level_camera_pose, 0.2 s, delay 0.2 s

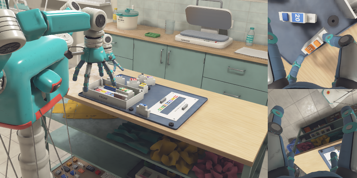R -125 389 938, 0 100 0, 25 0 97, 126, tips 0 -73 123, 72 0 123, 0 72 123, -72 0 123. L -127 676 1807, 18 98 -11, -51 -1 -86, 56, tips 0 34 123, 95 0 110, 0 -35 123, -95 0 110. Base. Camera 756, 1 40 91, 100 -4 0
R469597484500600500525500597126t500500500i500500500m500500500r500500500 L468669702518598489449499414056t500500500i500500500m500500500r500500500 B500500500

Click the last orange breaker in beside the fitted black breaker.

L468673702518598489449500414045t500498500i503500497m500502500r499500499
